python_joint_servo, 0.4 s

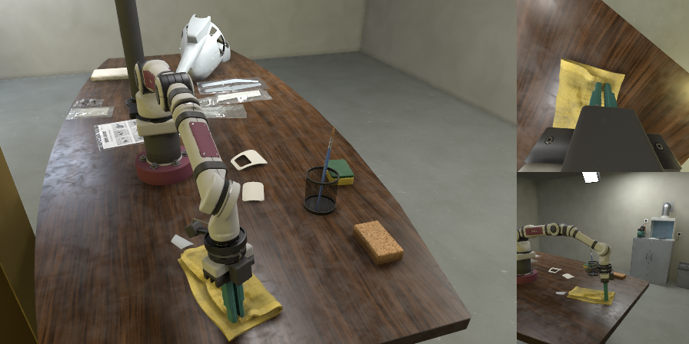R joints 83 74 38 -18 73 -42, 79 -585 21, 5 -9 -99, -88 -47 0, 5. Camera -9 -1053 603, 23 82 -52, 96 -27 0
arm.servo_j([1.450, 1.296, 0.670, -0.313, 1.270, -0.737])
arm.gripper.move(0.005)

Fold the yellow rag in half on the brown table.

arm.servo_j([1.473, 1.233, 0.709, -0.272, 1.263, -0.846])
arm.gripper.move(0.006)
